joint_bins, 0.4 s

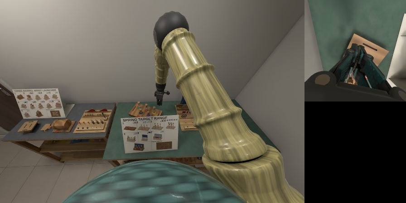R joints 120 -14 -5 90 21 -31 99, 800 -129 955, 0 0 -100, -96 29 0, 2. Torso joints 814. Base. Camera 131 -7 1664, 70 -5 -71, -8 -100 0

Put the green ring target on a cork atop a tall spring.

125 121 151 103 89 112 196 0 128 128 128 128
